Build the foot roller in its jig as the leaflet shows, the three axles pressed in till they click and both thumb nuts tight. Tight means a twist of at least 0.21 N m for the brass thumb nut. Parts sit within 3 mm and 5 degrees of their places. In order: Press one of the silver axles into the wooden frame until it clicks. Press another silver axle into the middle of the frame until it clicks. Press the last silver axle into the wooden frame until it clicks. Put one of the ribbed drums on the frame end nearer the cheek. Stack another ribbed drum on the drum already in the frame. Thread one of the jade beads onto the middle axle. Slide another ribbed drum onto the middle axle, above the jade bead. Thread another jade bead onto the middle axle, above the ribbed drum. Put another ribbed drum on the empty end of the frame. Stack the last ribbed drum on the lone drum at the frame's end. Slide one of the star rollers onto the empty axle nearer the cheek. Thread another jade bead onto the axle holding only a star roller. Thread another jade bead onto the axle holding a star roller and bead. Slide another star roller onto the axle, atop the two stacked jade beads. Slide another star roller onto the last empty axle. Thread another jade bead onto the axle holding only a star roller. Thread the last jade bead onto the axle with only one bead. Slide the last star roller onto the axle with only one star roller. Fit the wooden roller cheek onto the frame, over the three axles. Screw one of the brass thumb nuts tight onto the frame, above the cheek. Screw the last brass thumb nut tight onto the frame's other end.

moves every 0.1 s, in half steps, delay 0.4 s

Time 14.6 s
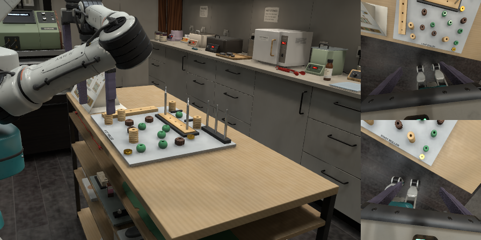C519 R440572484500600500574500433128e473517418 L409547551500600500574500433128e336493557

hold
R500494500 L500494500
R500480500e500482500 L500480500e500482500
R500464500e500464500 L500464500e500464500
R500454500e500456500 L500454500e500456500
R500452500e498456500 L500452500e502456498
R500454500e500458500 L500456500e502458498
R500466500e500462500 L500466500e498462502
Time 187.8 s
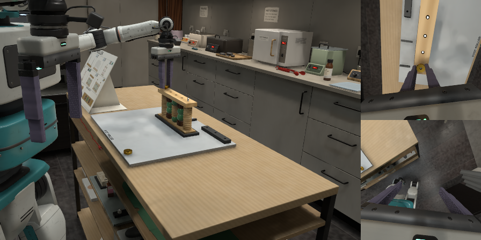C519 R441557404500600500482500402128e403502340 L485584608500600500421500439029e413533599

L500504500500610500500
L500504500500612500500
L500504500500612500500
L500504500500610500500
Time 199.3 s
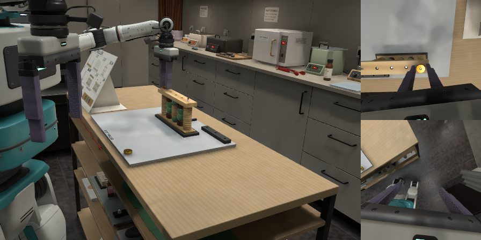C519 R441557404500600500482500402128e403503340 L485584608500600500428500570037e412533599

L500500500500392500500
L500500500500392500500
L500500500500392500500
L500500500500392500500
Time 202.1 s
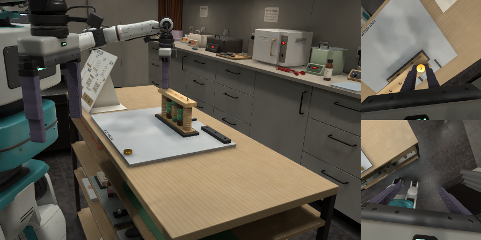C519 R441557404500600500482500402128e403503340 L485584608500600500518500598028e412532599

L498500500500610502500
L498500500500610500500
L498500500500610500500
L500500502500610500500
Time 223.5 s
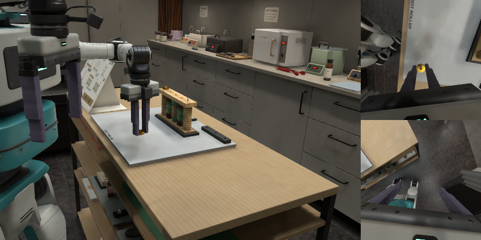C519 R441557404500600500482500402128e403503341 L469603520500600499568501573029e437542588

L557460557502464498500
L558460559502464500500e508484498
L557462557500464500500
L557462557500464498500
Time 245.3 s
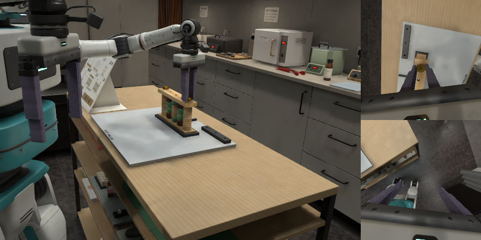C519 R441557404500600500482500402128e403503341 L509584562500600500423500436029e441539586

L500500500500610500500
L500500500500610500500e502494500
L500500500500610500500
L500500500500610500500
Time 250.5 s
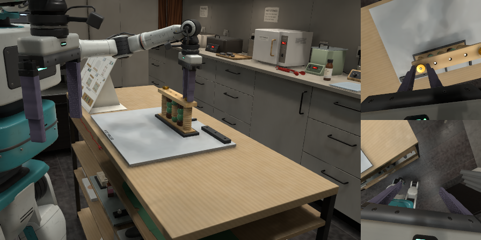C519 R441557404500600500482500402128e403503341 L509585562500600500448500586036e441538586

L500500500502392500500
L500500500500392500500
L500500500500392500500
L500500500500392500500
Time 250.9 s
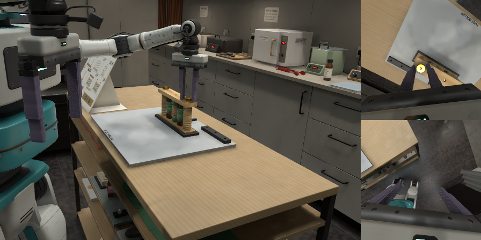C519 R441557404500600500482500402128e403503341 L509584562500600500402500520036e441538586

L500500500500398500463
L500500500500432500500
L500500500500478500500
L500500500500538500500
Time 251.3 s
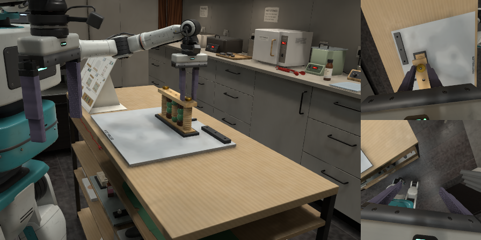C519 R441557404500600500482500402128e403503341 L509584562500600500413500451036e441539586

L500500500500586500500
L500500500500606500500
L500500500500610500500e498492502
L500500500500610500500
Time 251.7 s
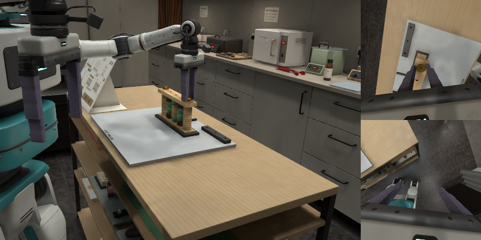C519 R441557404500600500482500402128e403503341 L509584562500600500435500424033e441539586

L500500500500610500500
L500500500500610500500
L500500500500610500500
L500500500500610500500
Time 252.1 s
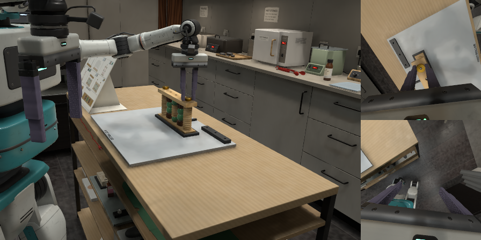C519 R441557404500600500482500402128e403503341 L509584562500600500400500493029e441539586

L500500500500610500500
L500500500500610500500
L500500500500610500500
L500500500500610500500
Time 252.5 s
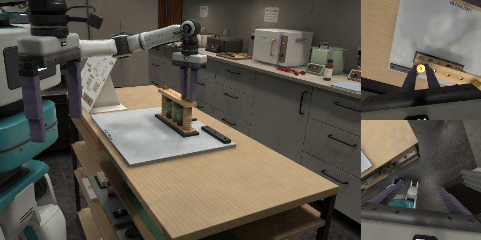C519 R441557404500600500482500402128e403503341 L509584562500600500427500569029e441538586

L500500500500610500500
L500500500500610500500e498490502
L500500500500610500500
L500500500500610500500
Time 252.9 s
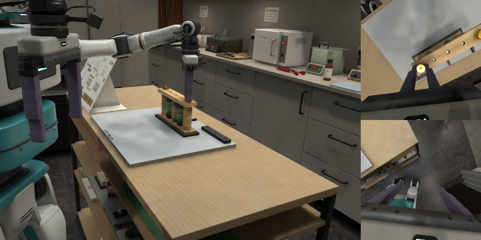C519 R441557404500600500482500402128e403503341 L509584562500600500502500600029e441538586

L500500500500610500500
L500500500500610500500
L500500500500610500500
L500500500500610500500
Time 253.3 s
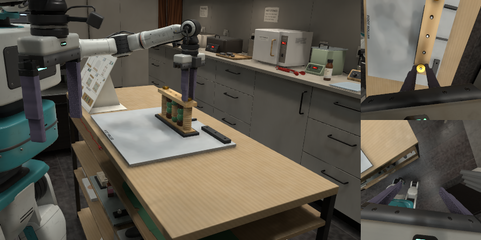C519 R441557404500600500482500402128e403503341 L509585562500600500582500558029e441537586

L500500500500610500500
L500500500500610500500
L500500500500610500500
L500500500500610500500
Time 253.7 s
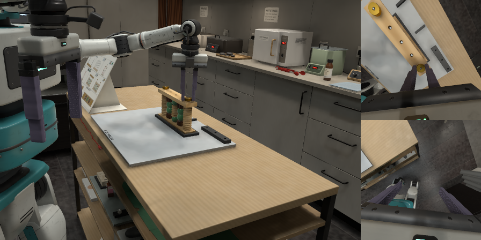C519 R441557404500600500482500402128e403503341 L509585562500600500599500488029e441537586

L500500500500610500500
L500500500500610500500
L500500500500604500500
L500500500500566500500
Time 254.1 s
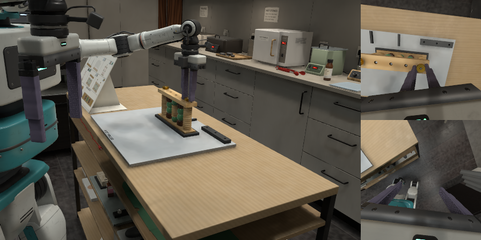C519 R441557404500600500482500402128e403503341 L509585562500600500558500419029e441537586

L500500500500526500500
hold
hold
L500500500500496500510
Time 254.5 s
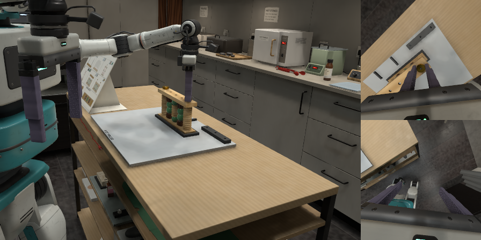C519 R441557404500600500482500402128e403503341 L509585562500600500487500401030e441538586

L500500500500488500508
L500500500500456500500
L498500500500424500500e498494502
L500500500500410500500
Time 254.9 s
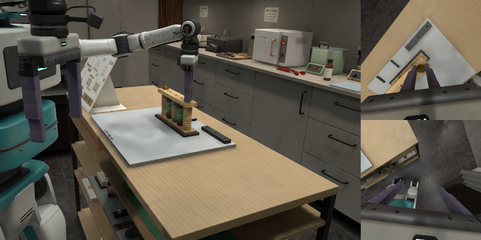C519 R441557404500600500482500402128e403503341 L509585562500600500482500402029e441538586

L500500500500408500500
L500500500500408500500
L500500500500408500500
L500500500500408500500
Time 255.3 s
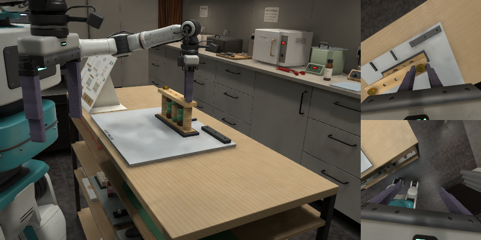C519 R441557404500600500482500402128e403503341 L509585562500600500522500402037e441537586

L500500500500412500463
L500500500500442500500
L500500500500482500500
L500500500500530500500
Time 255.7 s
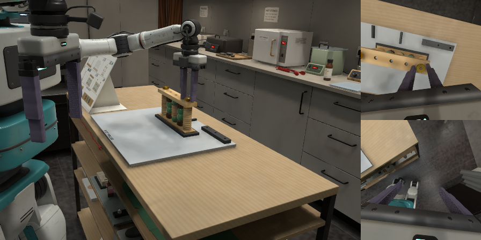C519 R441557404500600500482500402128e403503340 L509585562500600500580500439037e441537586

L500500500500564500500
L500500500500552500500
L500500500500522500500
L500500500500506500500
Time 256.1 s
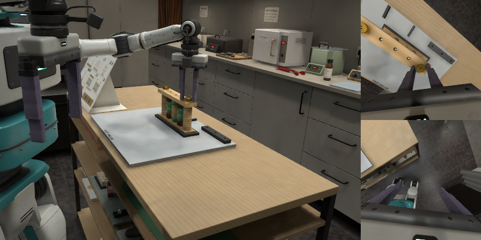C519 R441557404500600500482500402128e403503340 L509585562500600500592500461029e441538586

hold
hold
L500500500500538500500
L500500500500570500500
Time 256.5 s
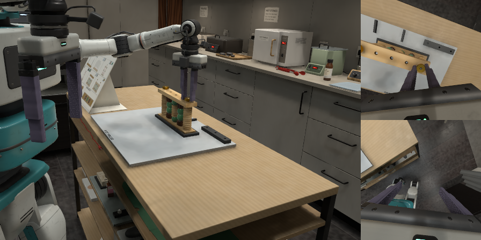C519 R441557404500600500482500402128e403503340 L509585562500600500581500441028e441538586

L500500500500554500500
L500500500500522500500
L500500500500506500500
hold
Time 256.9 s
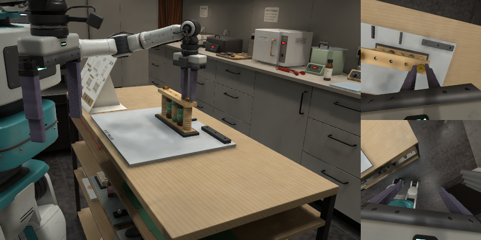C519 R441557404500600500482500402128e403503340 L509585562500600500568500427029e441538586

hold
L500500500500538500500
L500500500500570500500
L500500500500552500500
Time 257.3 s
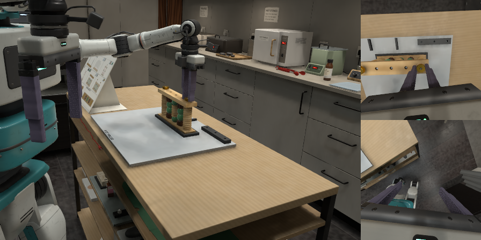C519 R441557404500600500482500402128e403503340 L509585562500600500555500417029e441538586

L498500500500522500500
hold
hold
L500500500
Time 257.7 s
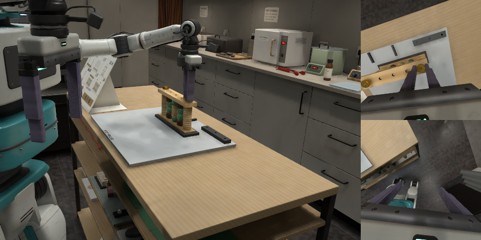C519 R441557404500600500482500402128e403503340 L509585562500600500528500404029e441538586

L500498500500502502511
hold
hold
hold
hold
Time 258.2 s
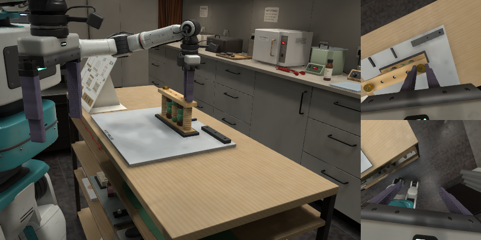C519 R441557404500600500482500402128e403503340 L509585562500600500523500403029e441538586

hold
hold
hold
L498476500
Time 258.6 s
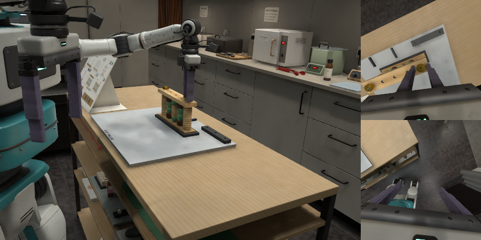C519 R441557404500600500482500402128e403503340 L509584562500600500523500403040e441538586

L495452497500500500540
Re500500502 L479434488e498476502
L456430477e486470509
L434444469e473478518
L420464460e462490524
L415476457e464490522
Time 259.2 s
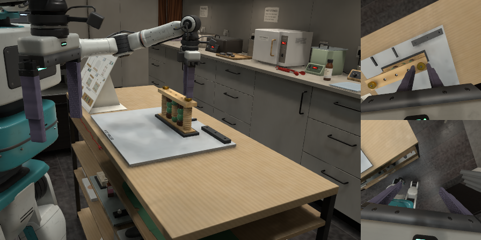C519 R441557404500600500482500402128e403503341 L508577561500600500523500403040e442535585

L418480458e465488520
L431484465e472486514
L452490475e480490510
L475496487
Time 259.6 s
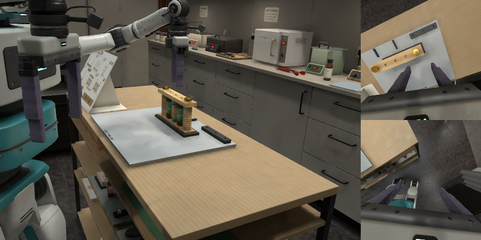C519 R441557404500600500482500402128e403503341 L496567555501600500523500403079e437532589

hold
hold
L500500500
hold
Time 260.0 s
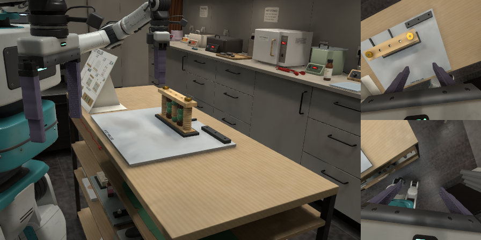C519 R441557404500600500482500402128e403503341 L481563547501600501523500403080e430529592

hold
hold
hold
hold
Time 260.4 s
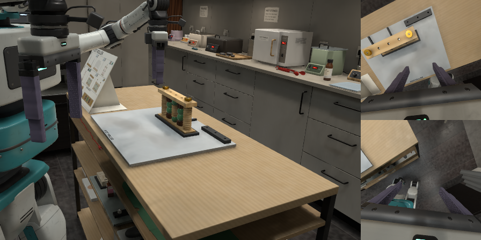C519 R441557404500600500482500402128e403503341 L480563547500600500523500403080e430529592

hold
hold
hold
hold
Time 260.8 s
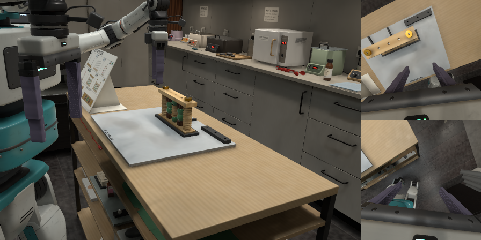C519 R441557404500600500482500402128e403503341 L480563547500600500523500403080e430529592

hold
hold
hold
hold
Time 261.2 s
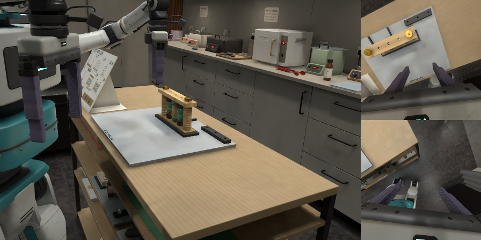C519 R441557404500600500482500402128e403503341 L480563547500600500523500403080e430529592

done
